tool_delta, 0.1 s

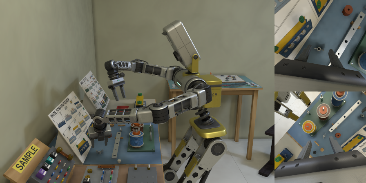R -115 512 1637, 27 94 -19, -57 0 -82, 59. L -217 675 1337, -12 91 40, 95 0 30, 59. Base. Camera 733, -1 28 96, 100 2 0

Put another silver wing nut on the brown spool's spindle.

R484490504507502482500 L500500500500500500500 B500500500
